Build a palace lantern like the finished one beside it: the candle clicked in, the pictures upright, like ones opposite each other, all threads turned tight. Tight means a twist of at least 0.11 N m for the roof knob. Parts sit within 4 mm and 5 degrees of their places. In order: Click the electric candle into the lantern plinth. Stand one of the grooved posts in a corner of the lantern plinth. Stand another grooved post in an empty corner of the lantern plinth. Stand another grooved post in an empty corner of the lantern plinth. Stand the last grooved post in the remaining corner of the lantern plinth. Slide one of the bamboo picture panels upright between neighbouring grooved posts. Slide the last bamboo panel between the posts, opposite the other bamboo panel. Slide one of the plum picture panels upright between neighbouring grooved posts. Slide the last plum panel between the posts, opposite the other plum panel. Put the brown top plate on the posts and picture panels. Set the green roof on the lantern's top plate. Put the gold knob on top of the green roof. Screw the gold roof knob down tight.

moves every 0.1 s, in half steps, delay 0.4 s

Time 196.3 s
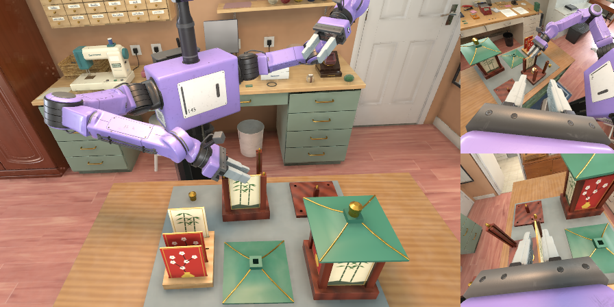C538 R503638401582557503503500400022e382593418 L556580462437555445435500576044e586608549

R400458420499500506500
R390474409499500506500
R383490404499500506500
R382504401499500508500
R382520401499500508500
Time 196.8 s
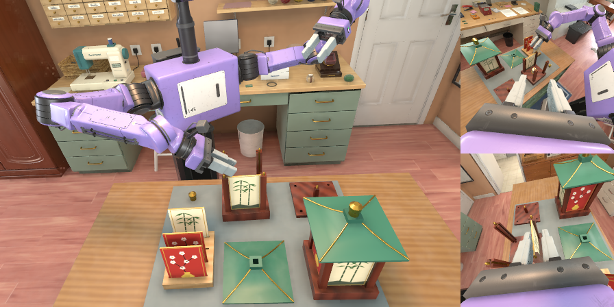C538 R491628394581559502503499400022e372594423 L556580462437555445435500576044e586608549

R390536407499502508500
R404550415499502508500
R428558431
R457558450
R479548469
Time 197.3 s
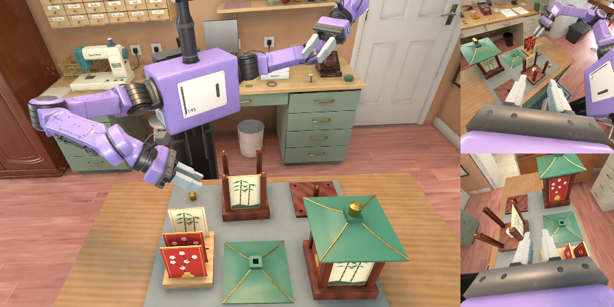C538 R469628377578562501502498400022e364599426 L556580462437555445435500576044e586608549

hold
hold
hold
hold
hold
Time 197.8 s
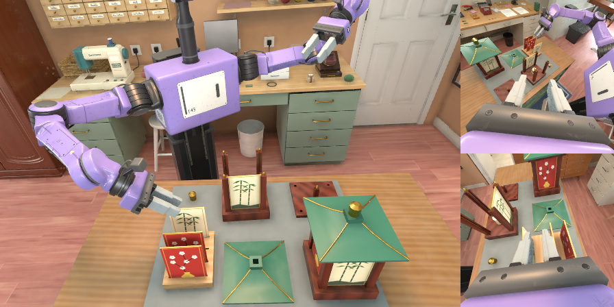C538 R459637369577564500502498400022e363603426 L556580462437555445435500576044e586608549

hold
R501504494
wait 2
R501504507
R502504521499500502500
R503504538497500501500
R503502552496500500500
R502502554496500500500
R504502545
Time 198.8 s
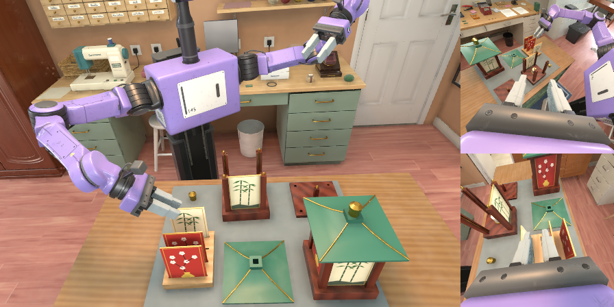C538 R459637369577564500502498400022e362603427 L556580462437555445435500576044e586608549

R503504528
R503504512500498500500
hold
hold
hold
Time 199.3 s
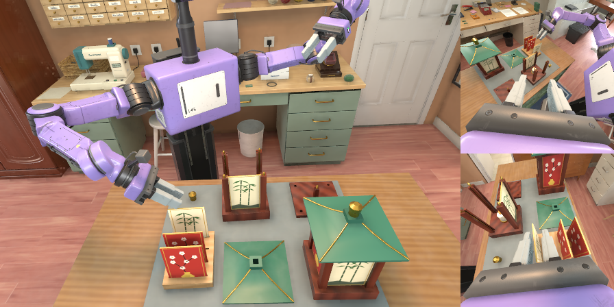C538 R459637379577564498501495400022e356607431 L556580462437555445435500576044e586608549

R502504496500500500500
hold
R504510495
R509518495
R513532495
R518544495
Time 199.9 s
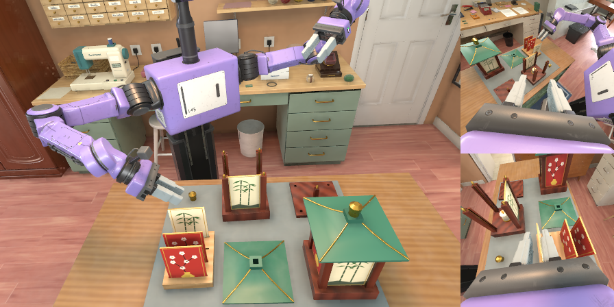C538 R459637380577564498502494400022e356608432 L556580462437555445435500576044e586608549

R518552493
R518554493
R517548492
R514540493
R511528494
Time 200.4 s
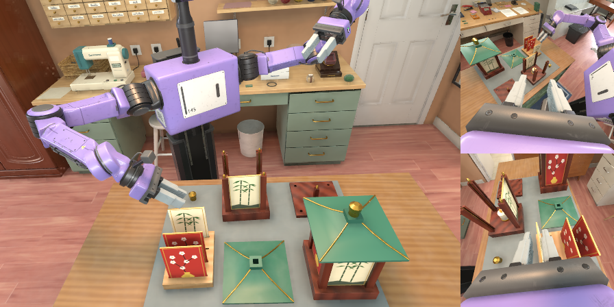C538 R461643380577564498502494400022e357608431 L556580462437555445435500576044e586608549

R507518494
hold
hold
hold
R502504495502500501478
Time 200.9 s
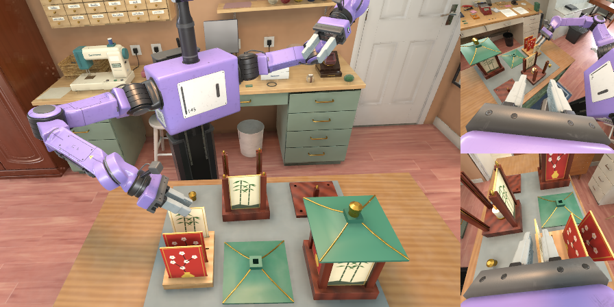C538 R463649380577564498502494400022e358607429 L556580462437555445435500576044e586608549

hold
hold
R502504495500500500500
hold
hold
hold
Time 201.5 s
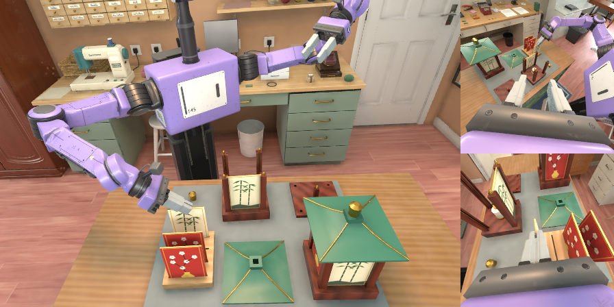C538 R463649380577564498502494400002e359607429 L556580462437555445435500576044e586608549

hold
R502500495
R502490495
R503476497502500501500
R504458500501500507500
R506440505502500514500
R511426514502500525500
R516414523502500536500e515436507
R527404534503500543500
R532394545502500545500
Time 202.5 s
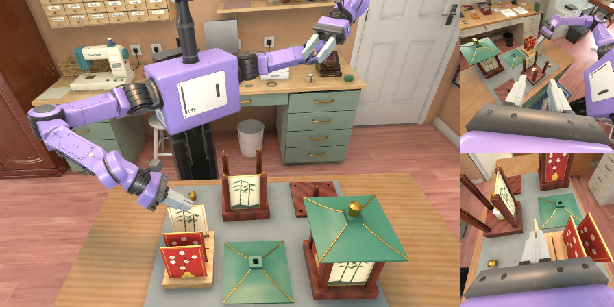C538 R464644380575566498502495400002e359606429 L556580462437555445435500576044e586608549

R541386556504500539500
R548382563503500532500
R558382572503500523500
R564386577
R574394585503500503500
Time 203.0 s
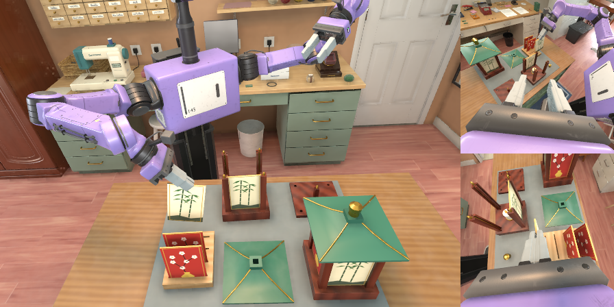C538 R468625387557582499503497400002e368589427 L556580462437555445435500576044e586608549

R579404592502500495500
R588422601503500484500
R593440605502500475500
R596464604504500467500
R593488601504498458500
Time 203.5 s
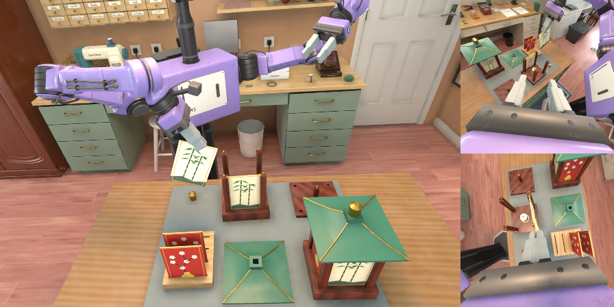C538 R480604402549587500503498400002e380574430 L556580462437555445435500576044e586608549

R582512587504498456500
R567530570504498456500
R547538547505498465500e461520504
R531538529504500476500e464516506
R518528514502500486500e469508510
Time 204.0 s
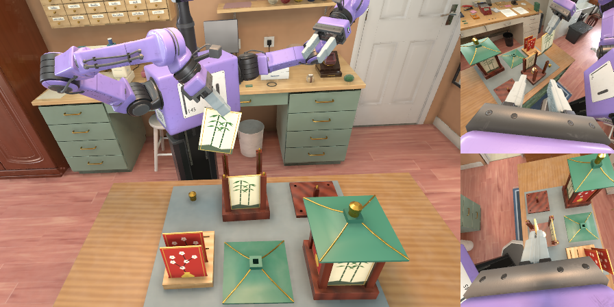C538 R497597422565576501503499400002e383572431 L556580462437555445435500576044e586608549

R508518506e473504512
Re476500514
hold
R502502496
hold
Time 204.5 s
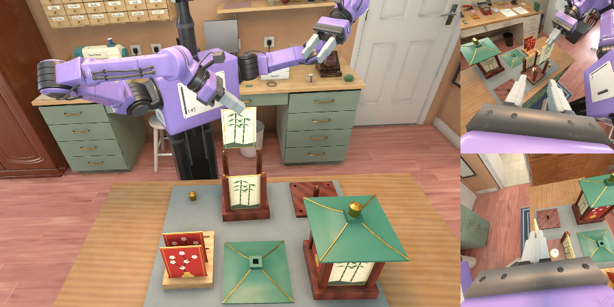C538 R503602429576565502503500400002e380575429 L556580462437555445435500576044e586608549

hold
hold
hold
R503500497
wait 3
R502508496
R500514496
R500520496501498498500
R502522495
R502524496
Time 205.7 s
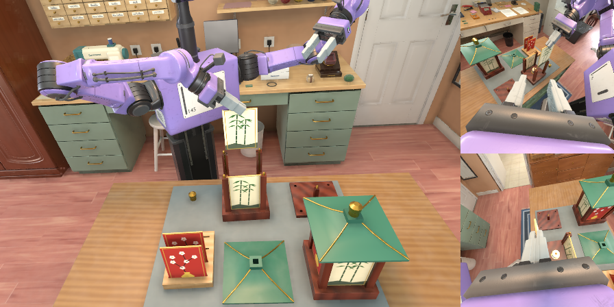C538 R503603429577564502503500400002e380575429 L556580462437555445435500576044e586608549

R503526497502500501500
R501522498
hold
hold
hold
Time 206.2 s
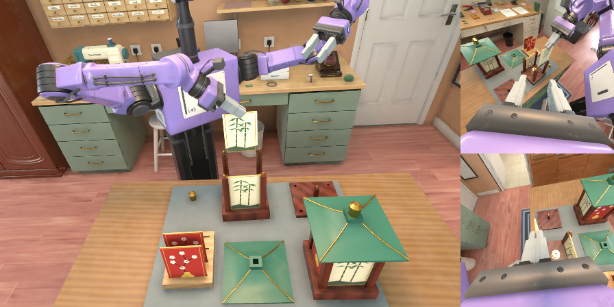C538 R503606429577564503504500400002e380577428 L556580462437555445435500576044e586608549

hold
R503522497
R503548497
R504584495
R502614495
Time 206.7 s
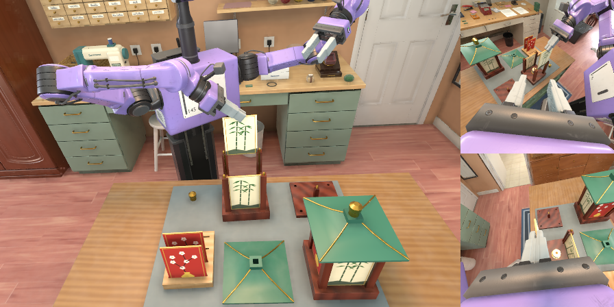C538 R503608429577564503503500400002e380577428 L556580462437555445435500576044e586608549

R502630495e489508500
R502634496
R501618498
R501596498
R501568498
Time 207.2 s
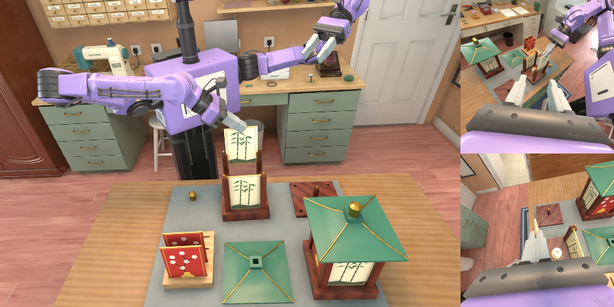C538 R503623429577564503503500400002e380580426 L556580462437555445435500576044e586608549

R500546496500500500500
hold
hold
hold
hold
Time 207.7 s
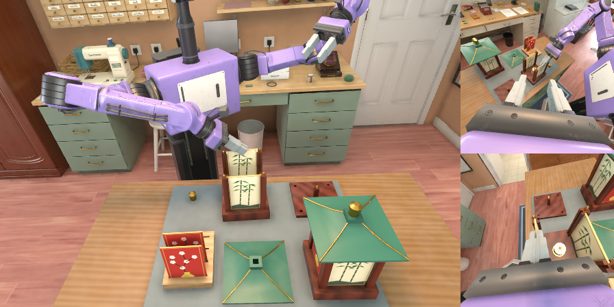C538 R503641429577564503503500400002e384581423 L556580462437555445435500576044e586608549

hold
R502504495500500500520
hold
hold
hold
hold
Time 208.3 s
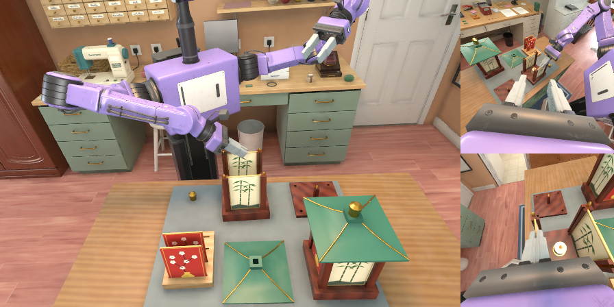C538 R503642429577564503503500400020e384581423 L556580462437555445435500576044e586608549

hold
R501498494
R496486494
R491472491
R480454487
R469440475
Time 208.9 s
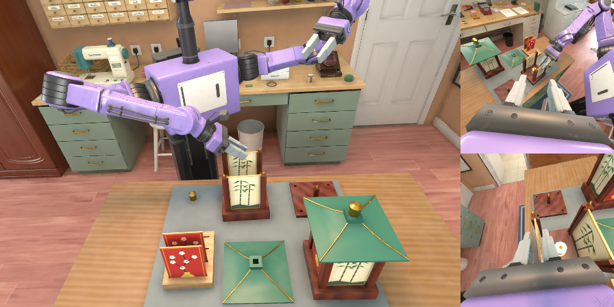C538 R503642429577564502503500400022e384581423 L556580462437555445435500576044e586608549

R458436453
R446440425499500497500
R436452399
R427464380498500495500
R423476369
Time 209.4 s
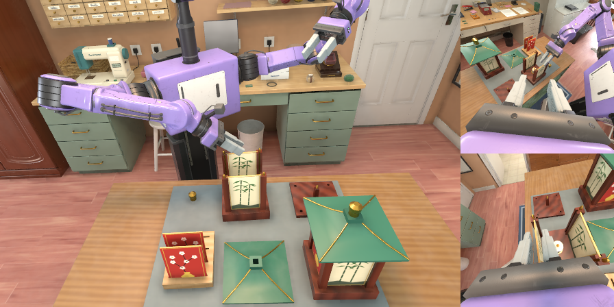C538 R498633425577564502503500400022e377584425 L556580462437555445435500576044e586608549

R421486364497500497500
R420494361497500497500
R421500359495500496500
R421508359
R421514359497500497500
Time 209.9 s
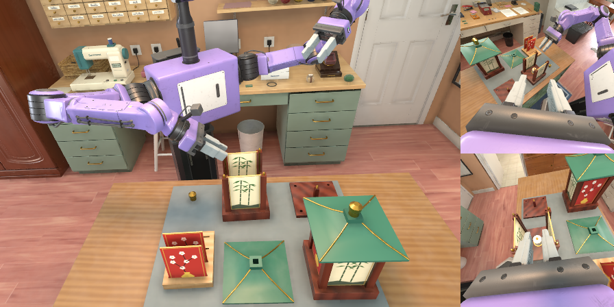C538 R484626404579561501503498400022e365595427 L556580462437555445435500576044e586608549

R421522359498502495500
R423530365498502495500
R431540375497502497500
R444548390497500497500
R463550416496500498500
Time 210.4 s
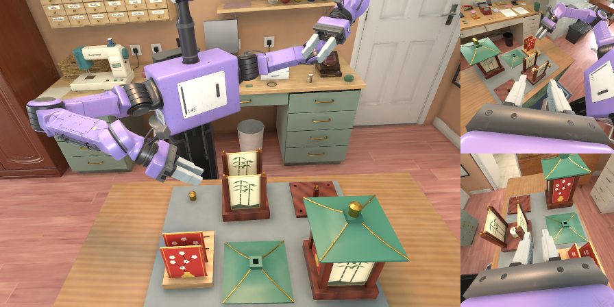C538 R470627381581559500503496400022e362601428 L556580462437555445435500576044e586608549

R480548441
R493536466
hold
hold
hold
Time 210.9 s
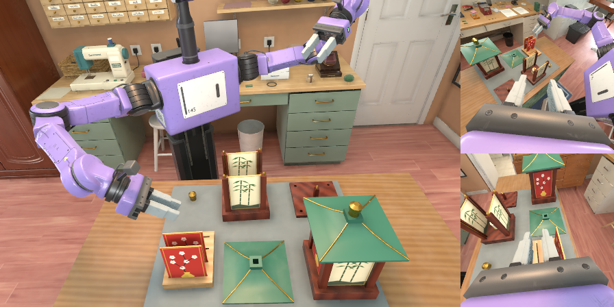C538 R460634362582557499503495400022e365603424 L556580462437555445435500576044e586608549

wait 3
R501504494
hold
R499506493
hold
hold
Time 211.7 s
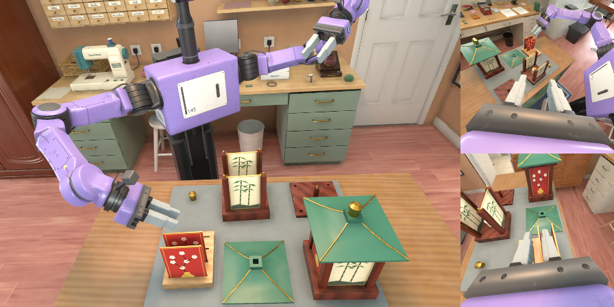C538 R459637360582557498502494400022e366603424 L556580462437555445435500576044e586608549

R501504494
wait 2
R505512494
R510524491
R515538491502500501500
R519548491
R519552491
R519550491
R517542492
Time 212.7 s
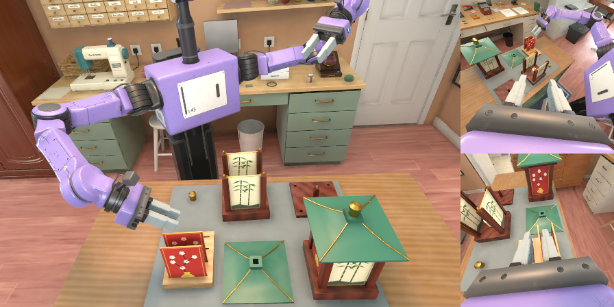C538 R460639360582557498502494400022e367604423 L556580462437555445435500576044e586608549

R512532492
R508522493
hold
hold
hold
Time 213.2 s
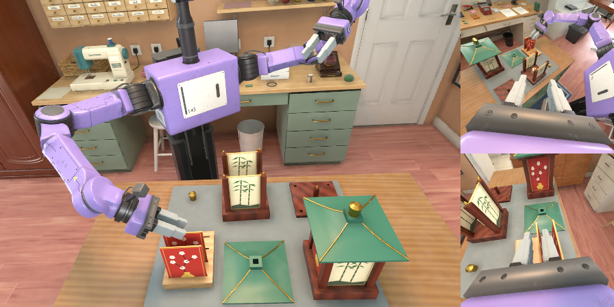C538 R463647360582557499502495400022e369605421 L556580462437555445435500576044e586608549

hold
R501504494500502500478
hold
hold
hold
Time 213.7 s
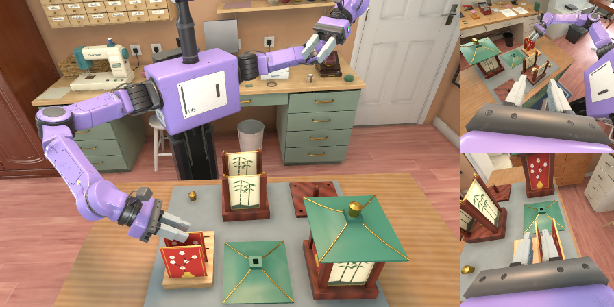C538 R464648360582557499502494400021e370606421 L556580462437555445435500576044e586608549

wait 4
R501496494
R501486494
R503466497502504501500
R507446499502508501500
R515426505503518499500
R525414513503530499500e450476543
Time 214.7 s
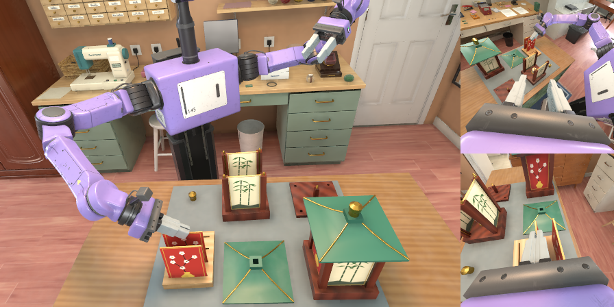C538 R464648360582557498502494400002e369605421 L556580462437555445435500576044e586608549

R534408522501540498500
R542406530501546498500
R548406535501550498500
R551406538501552498500
R554408542502554496500e485442539
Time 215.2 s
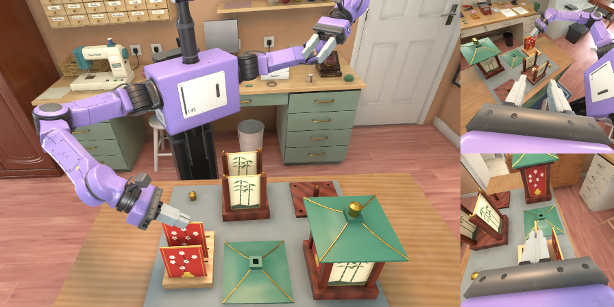C538 R466636361581557491492495400002e366601424 L556580462437555445435500576044e586608549

R554412546503554497500e496442533
R555416549503554497500e508444526
R557418549502554496500e522442519
R558424552501554498500e535436516
R561428554501554498500e550424520
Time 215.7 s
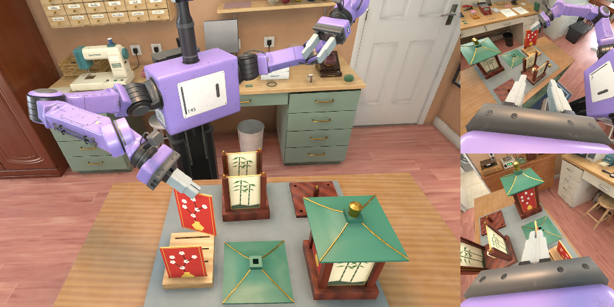C538 R476617370573557463457496410002e366590429 L556580462437555445435500576044e586608549

R565434560502554496500e566410529
R567440565502556496500e581402540
R570450569502556496500e593408542
R571458571501554498500e604412547
R574470575501554498500e614418558
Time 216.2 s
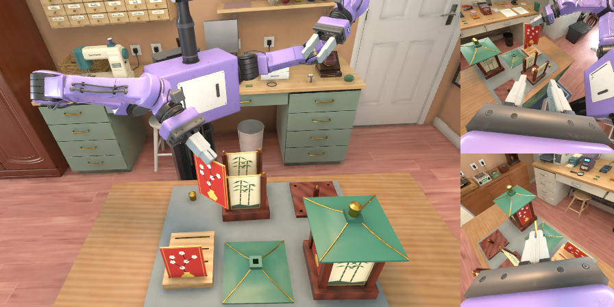C538 R485603380559557443432497427002e377576430 L556580462437555445435500576044e586608549

R575480577501552498500
R575494582501552498500
R575506582501552498500
R570522579501550498500
R563538570503546499500
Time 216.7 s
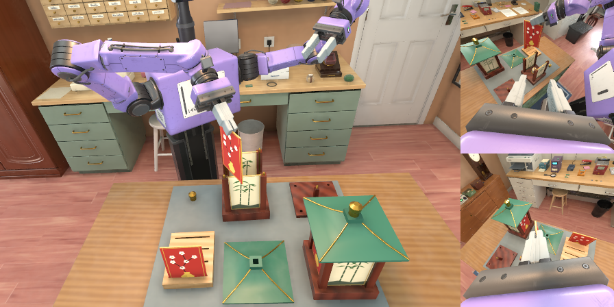C538 R500594395533557425409499459002e400561436 L556580462437555445435500576044e586608549

R550548555503538499500
R536550538503528499500
R521540521
R511526509
hold
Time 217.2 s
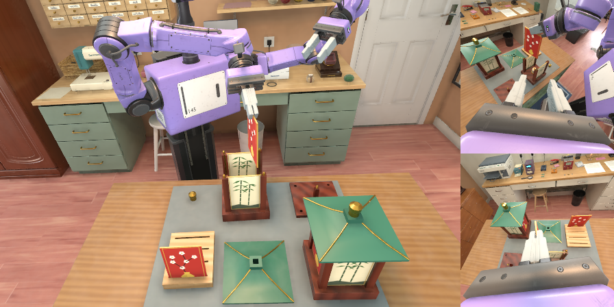C538 R511596408511557419401500487002e427556448 L556580462437555445435500576044e586608549

hold
R503504497
hold
R503504497500502500500
R502502496
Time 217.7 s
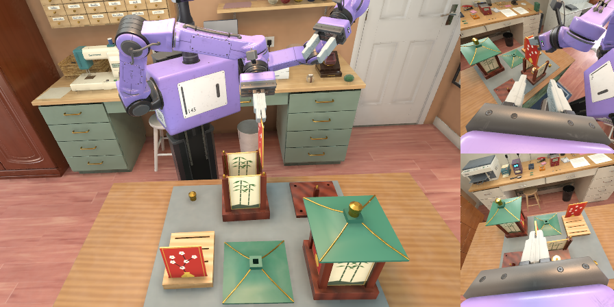C538 R514602413503558418400500496002e433557450 L556580462437555445435500576044e586608549

hold
hold
R503508497
R503514497
R503520497
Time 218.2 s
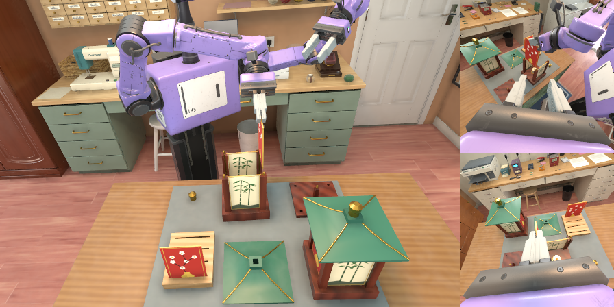C538 R514602412502557418400500497002e433557451 L556580462437555445435500576044e586608549

R503522497
R503526497
R503528497
R502524496
hold
hold
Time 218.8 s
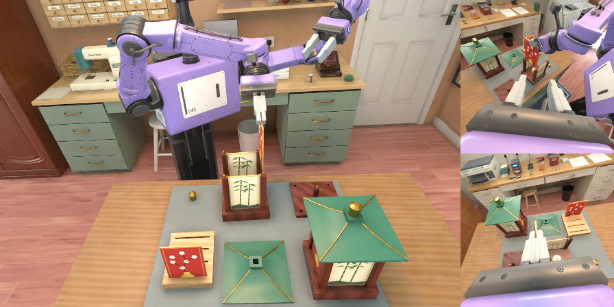C538 R515605412502557418400500497002e434557450 L556580462437555445435500576044e586608549

hold
hold
hold
hold
R505502498
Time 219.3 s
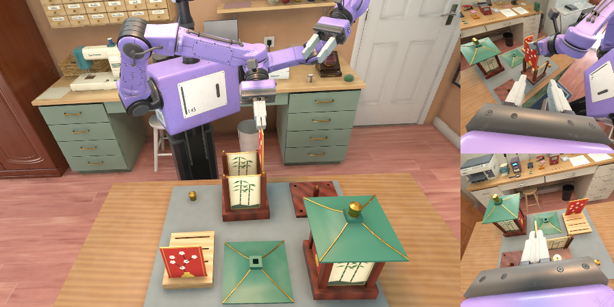C538 R514608412502557418400500497002e434558449 L556580462437555445435500576044e586608549

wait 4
R503522499
R503548499
R503586497
R503616497
R503634497e524516491
R501638498
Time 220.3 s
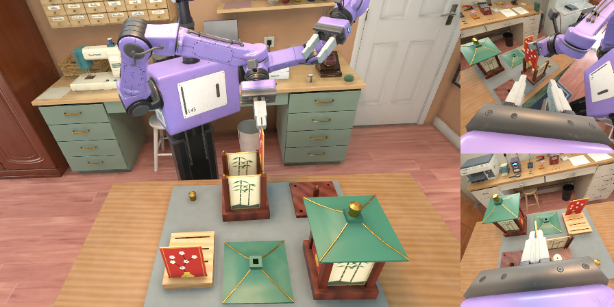C538 R515608413502557418400500497002e435559449 L556580462437555445435500576044e586608549

R501622498
R501598498
R503570499
R503546499
R503528499
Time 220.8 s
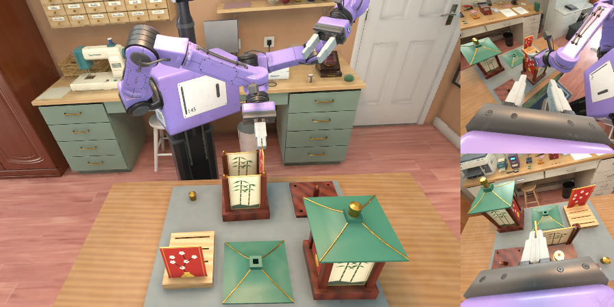C538 R515632412502557418400500497002e442565445 L556580462437555445435500576044e586608549

hold
hold
hold
R502504496500500500520
hold
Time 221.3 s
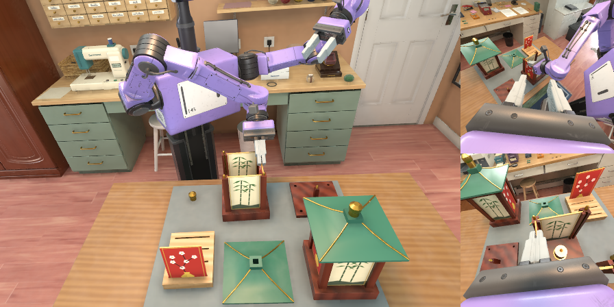C538 R515641413502557418400500497002e445568443 L556580462437555445435500576044e586608549

hold
hold
hold
hold
R503500499
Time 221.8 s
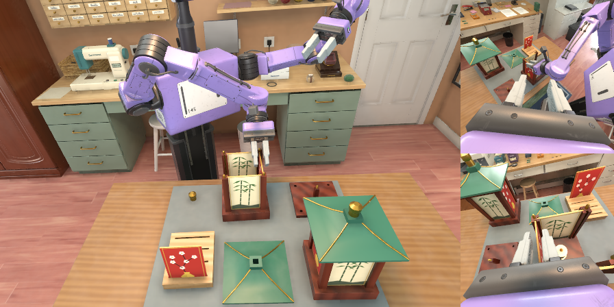C538 R515641412502557418400500497022e445568443 L556580462437555445435500576044e586608549

R503490503
R503474508
R500454511502498501500
R492438507502492501500
R482432492502482501500
R469436471501470503500
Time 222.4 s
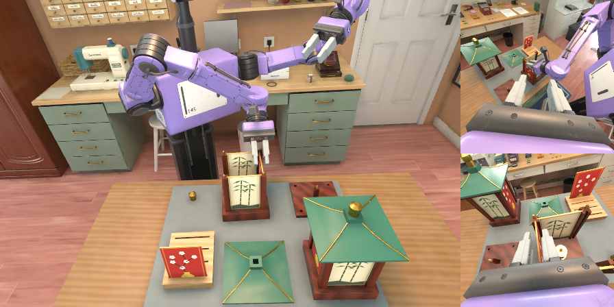C538 R515639413502557418400500497022e445568443 L556580462437555445435500576044e586608549

R456444445501460503500
R447452428501452503500
R440462418501448503500e323488465
R437468415500446504500e314506465
R435474414500446504500e312526471
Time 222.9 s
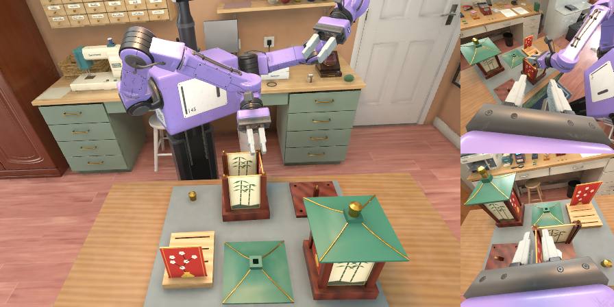C538 R511628411512558419401499485022e432562441 L556580462437555445435500576044e586608549

R435480416500446504500e313546473
R434486413501446503500e316562481
R434492413501444503500
R432498413501444503500
R432502413500444504500
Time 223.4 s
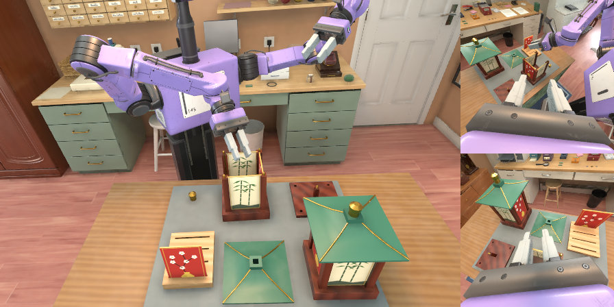C538 R499621396537559428412497452022e401565431 L556580462437555445435500576044e586608549

R430506412500446504500
R429512414500446504500
R429518414501446503500
R429524414501444503500
R429530414501444503500
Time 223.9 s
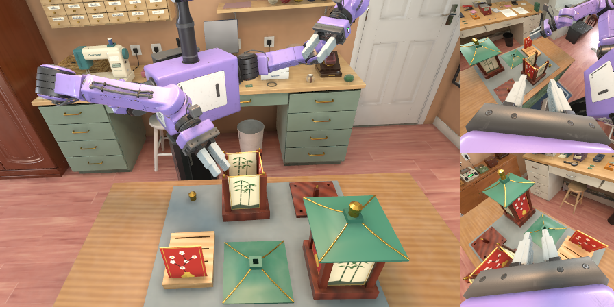C538 R484620378560561448438495422022e376581428 L556580462437555445435500576044e586608549

R429534414500444504500
R429540418500444504500
R430544421499444502500
R440552429499448502500
R452558437500454500500
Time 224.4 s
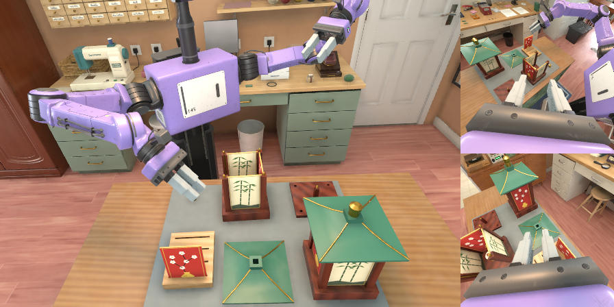C538 R470625363573563472468495405022e367595426 L556580462437555445435500576044e586608549

R469558451499466502500
R485552465499478502500
R496538479
hold
R500510489500498500500
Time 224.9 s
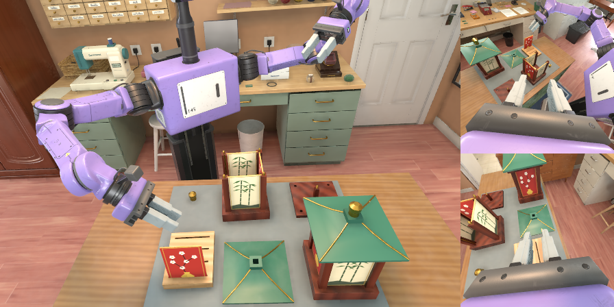C538 R460633352577564494496495400022e373600420 L556580462437555445435500576044e586608549

hold
R501504492
R501504494500500500500
R501504494
hold
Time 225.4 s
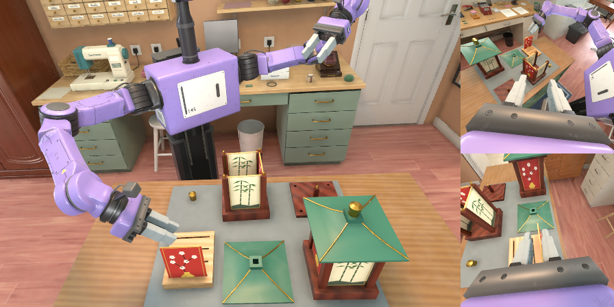C538 R460637351577564498502495400022e376601418 L556580462437555445435500576044e586608549

hold
hold
R500504491
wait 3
R503514493
R506524492
R511540490
R516548489
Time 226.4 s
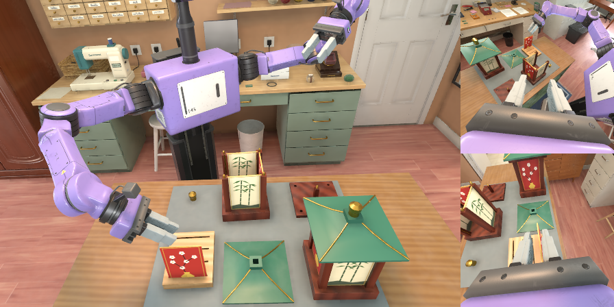C538 R460637350577564498502494400022e376601418 L556580462437555445435500576044e586608549

R517552490
R516548489
R513542490
R510534491
hold
